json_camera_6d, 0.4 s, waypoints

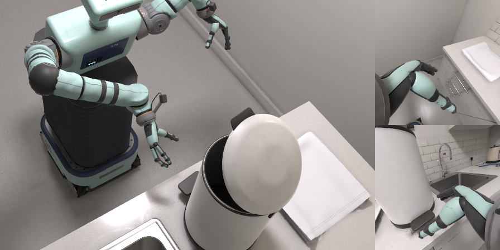R -50 82 1492, 73 57 38, -26 74 -62, 81, tips 12 -10 103, 18 86 105, 3 90 106. L 106 -272 1635, -4 99 16, -75 8 -66, 81, tips 13 10 103, 18 -89 104, 3 -89 105. Camera 1420, 15 -55 -82
{"right": {"position": [-0.050, 0.082, 1.492], "rotation": [0.637, -0.349, -0.688, -0.258, 0.744, -0.616], "gripper": 0.081, "thumb": [0.012, -0.010, 0.103], "index": [0.018, 0.086, 0.105], "middle": [0.003, 0.090, 0.106]}, "left": {"position": [0.106, -0.272, 1.635], "rotation": [0.660, 0.148, -0.737, -0.751, 0.079, -0.656], "gripper": 0.081, "thumb": [0.013, 0.010, 0.103], "index": [0.018, -0.089, 0.104], "middle": [0.003, -0.089, 0.105]}}

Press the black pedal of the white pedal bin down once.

{"right": {"position": [-0.074, 0.062, 1.493], "rotation": [0.641, -0.343, -0.687, -0.259, 0.746, -0.614], "gripper": 0.081, "thumb": [0.013, -0.011, 0.104], "index": [0.018, 0.089, 0.104], "middle": [0.003, 0.090, 0.106]}, "left": {"position": [0.106, -0.272, 1.636], "rotation": [0.659, 0.148, -0.737, -0.751, 0.081, -0.655], "gripper": 0.081, "thumb": [0.013, 0.010, 0.103], "index": [0.018, -0.089, 0.104], "middle": [0.003, -0.089, 0.105]}}
